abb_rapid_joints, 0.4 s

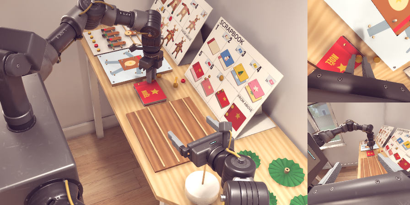R joints 59 42 -25 119 -60 26 -100, 460 -103 320, -3 98 -19, 100 4 3, 110. L joints 104 40 -127 69 -67 20 58, 599 456 34, 0 0 -100, 87 49 0, 20. Torso joints 631. Camera 60 -712 1078, 31 66 -68, 91 -42 1
T_ROB_R: MoveAbsJ [58.6,41.8,-25.5,118.9,-60.4,26.2,-99.7], vmax, fine, tool0;
T_ROB_R: g_MoveTo 110.0;
T_ROB_L: MoveAbsJ [103.7,40.1,-127.4,68.7,-66.8,19.9,58.4], vmax, fine, tool0;
T_ROB_L: g_MoveTo 20.0;
Set_torso [630.9];

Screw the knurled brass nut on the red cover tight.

T_ROB_R: MoveAbsJ [58.5,41.8,-25.5,118.8,-60.4,26.1,-99.9], vmax, fine, tool0;
T_ROB_L: MoveAbsJ [103.7,39.9,-128.0,68.7,-66.3,20.2,10.2], vmax, fine, tool0;
T_ROB_L: g_MoveTo 17.9;
Set_torso [631.9];
